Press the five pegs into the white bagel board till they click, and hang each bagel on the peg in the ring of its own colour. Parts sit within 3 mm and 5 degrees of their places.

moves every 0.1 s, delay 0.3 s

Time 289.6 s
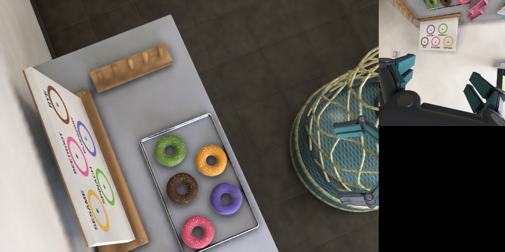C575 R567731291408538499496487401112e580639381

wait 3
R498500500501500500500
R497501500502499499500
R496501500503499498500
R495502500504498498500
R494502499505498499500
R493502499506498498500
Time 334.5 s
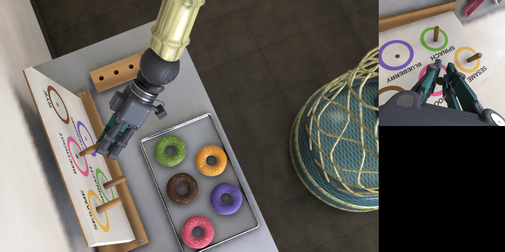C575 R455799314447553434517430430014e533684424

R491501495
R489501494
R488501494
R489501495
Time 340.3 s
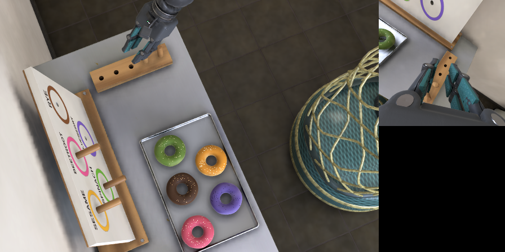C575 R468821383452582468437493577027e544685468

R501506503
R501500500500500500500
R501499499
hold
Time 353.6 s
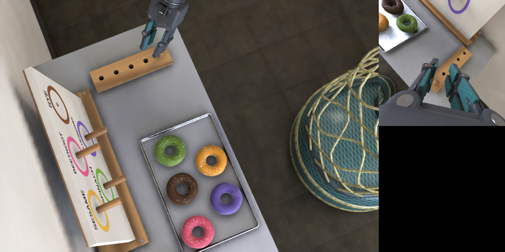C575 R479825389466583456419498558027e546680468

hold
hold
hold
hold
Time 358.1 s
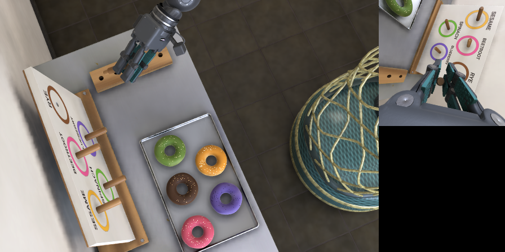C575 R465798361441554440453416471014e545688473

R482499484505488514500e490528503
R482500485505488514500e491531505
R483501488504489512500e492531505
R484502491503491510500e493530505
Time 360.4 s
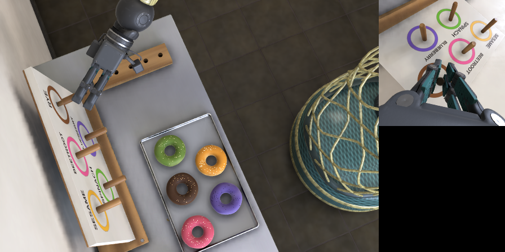C575 R440799344447540426506414449014e533718472

R489502494
R490502495
hold
hold
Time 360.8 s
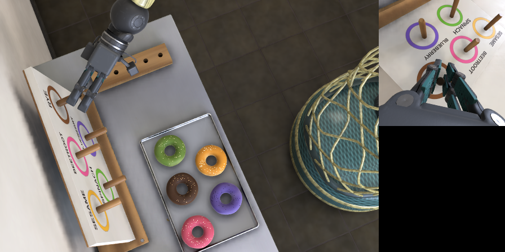C575 R437799343446541426506414449014e532720470

hold
hold
R494501496
R496500497
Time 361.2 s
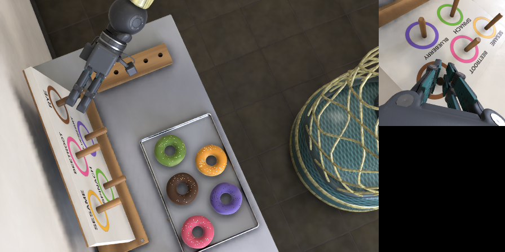C575 R437799342447541426506414449014e532721470

R499500498
R502499499
R502499499
hold
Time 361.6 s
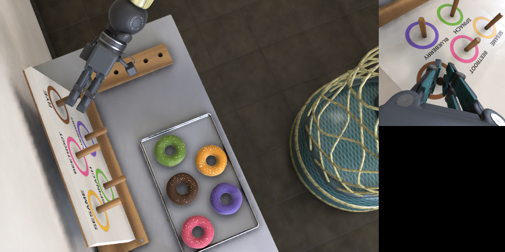C575 R437799342447541426506414449014e532720470

R502499499
hold
R502499499500500500513
hold
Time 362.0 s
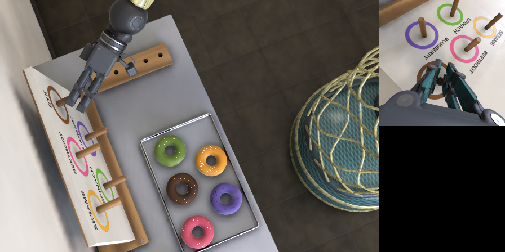C575 R437799342446541426506414449014e532720470

hold
hold
R502500501
R510498504
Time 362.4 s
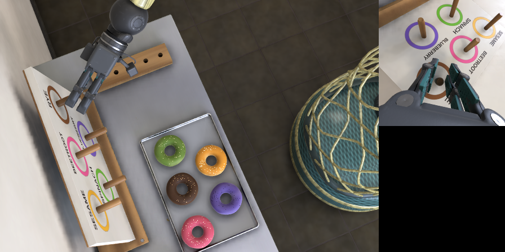C575 R437799342446541426506414449027e532719470

R521495508500500500540
R532493513499502498540e512472512
R540492515498504495540e515464511
R539493512497508491540e514459502
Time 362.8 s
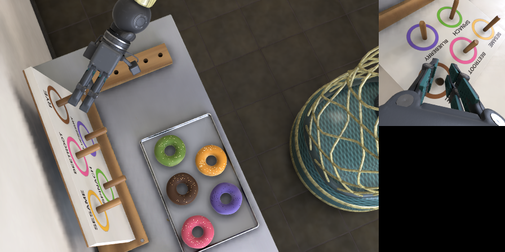C575 R440799344446541426506414449027e533718471

R535495508496511488530
R532496504495512486500
R532497502495513485500
R532499498495513485500
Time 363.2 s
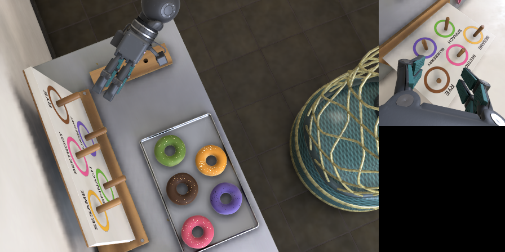C575 R456796350444542429493412453085e538704475

R532500495495513485500e506471481
R531502491495513485500e504476479
R530504488495513486500e501478476
R529506484495513486500e499482472
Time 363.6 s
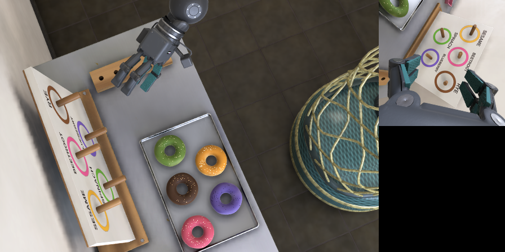C575 R470795350441549436467413464096e542689469

R527507481495512486500e497486471
R525510480495512485500e496491471
R523511479495513486500e494494471
R522514479495513486500
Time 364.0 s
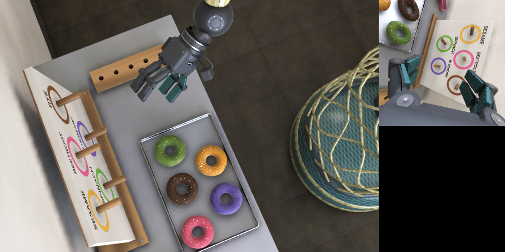C575 R482797345441557443443420480096e543680460

R520515478495512486500
R518517478495512486500
R517518479494513486500e490510477
R517519480494513486500e489513481
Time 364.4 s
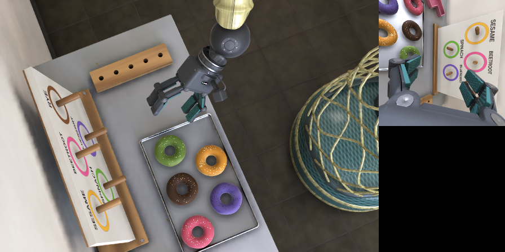C575 R492802336443564449425434499096e540678448

R517521481494512485500e489515482
R515522482495512486500e489517483
R516523482495512486500
R515524483494512486500
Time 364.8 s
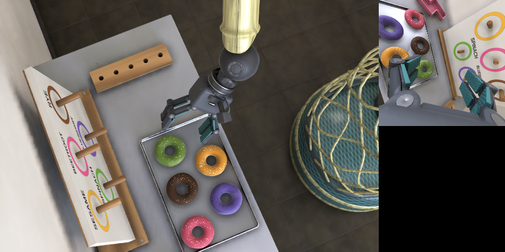C575 R499811327448572453415452520096e536681437

R514525485494512486500
R514526488494512486500
R514527489495512486500e488530496
R514527490495512487500e488532499
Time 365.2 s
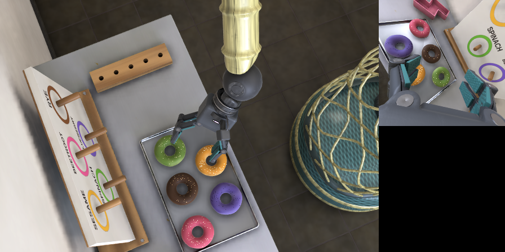C575 R506821319456578456412473540096e531690430

R513525492495510489500
R511522494496507492500
R509518496498504495500
R505510498
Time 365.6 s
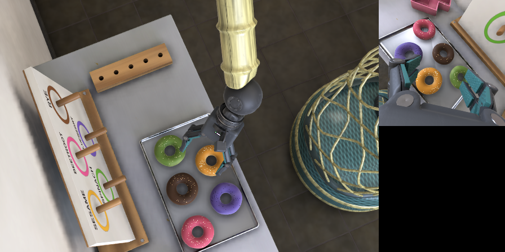C575 R512833314464583457418494557096e526702428

hold
R500500500
hold
hold
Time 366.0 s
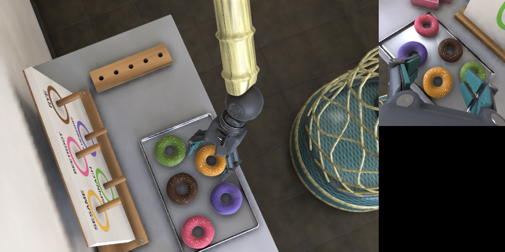C575 R514839313467584456421501561096e524710427

hold
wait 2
R500508501
R500517501e496518502
R500524501e495525500
